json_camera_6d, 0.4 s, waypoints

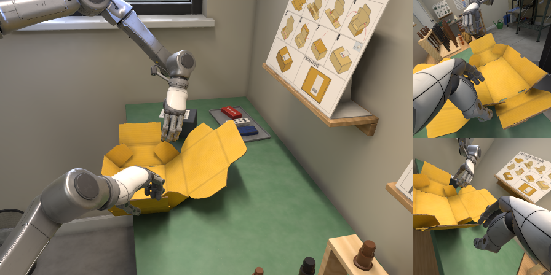R -150 149 801, 18 64 75, 53 -70 48, 35, tips 14 25 134, 25 76 135, 6 77 135, -11 77 131. L -138 -22 1136, -28 85 45, -17 -51 85, 73, tips 11 -7 134, 25 -95 135, 6 -95 136, -11 -96 131. Base. Camera 1495, 3 -86 -51
{"right": {"position": [-0.150, 0.149, 0.801], "rotation": [-0.832, -0.305, 0.464, 0.525, -0.703, 0.479], "gripper": 0.035, "thumb": [0.014, 0.025, 0.134], "index": [0.025, 0.076, 0.135], "middle": [0.006, 0.077, 0.135], "ring": [-0.011, 0.077, 0.131]}, "left": {"position": [-0.138, -0.022, 1.136], "rotation": [-0.947, -0.159, -0.280, -0.166, -0.507, 0.846], "gripper": 0.073, "thumb": [0.011, -0.007, 0.134], "index": [0.025, -0.095, 0.135], "middle": [0.006, -0.095, 0.136], "ring": [-0.011, -0.096, 0.131]}, "base": [0.000, 0.000, 0.000]}

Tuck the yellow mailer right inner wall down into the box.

{"right": {"position": [-0.150, 0.154, 0.802], "rotation": [-0.832, -0.305, 0.464, 0.525, -0.703, 0.479], "gripper": 0.035, "thumb": [0.014, 0.025, 0.134], "index": [0.024, 0.076, 0.135], "middle": [0.006, 0.077, 0.135], "ring": [-0.011, 0.077, 0.131]}, "left": {"position": [-0.137, -0.021, 1.137], "rotation": [-0.947, -0.158, -0.280, -0.166, -0.506, 0.846], "gripper": 0.070, "thumb": [0.011, -0.008, 0.134], "index": [0.025, -0.092, 0.135], "middle": [0.006, -0.092, 0.136], "ring": [-0.011, -0.093, 0.131]}, "base": [0.000, 0.000, 0.000]}
